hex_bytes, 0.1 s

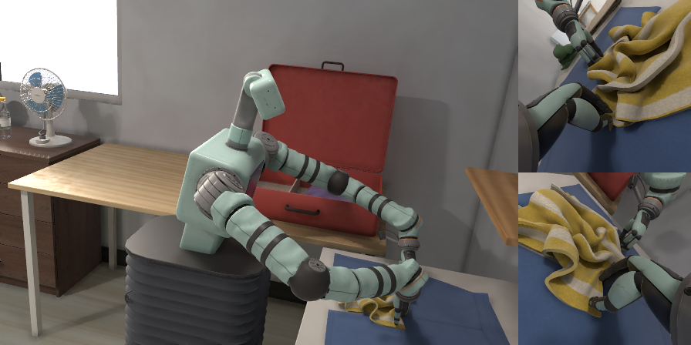R 442 747 1117, 0 100 0, 44 0 90, 33, tips 13 17 105, 18 62 106, 3 62 106. L 505 751 1283, 0 100 0, 0 0 100, 0, tips 10 -37 102, 16 -46 104, 3 -46 104. Base. Camera 748, 2 31 95, 100 -8 0

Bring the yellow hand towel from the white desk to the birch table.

80080180B800800800953800800800800800800800800800800800800800800800FFF800800800800800800800800800800800800
